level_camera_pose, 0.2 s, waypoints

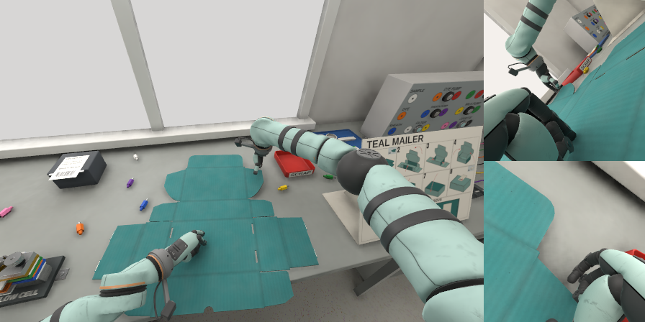R 71 492 521, -10 92 -38, 23 39 89, 31, tips 13 9 91, 13 70 92, 5 37 63. L -92 510 244, 30 86 42, -50 51 -70, 0, tips 17 -37 68, 14 -45 106, 5 -37 63. Base. Head -13 32. Camera 518, 2 64 77, 100 -3 0
R518623380490592462523539589031t500500500i500500500m500500500 L477627311530586542450551430000t500500500i500500500m500500500 B500500500 E500500

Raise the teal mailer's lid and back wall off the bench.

R518624381490592462522539589032m500499500 L477630312529587541450550429000i500498500
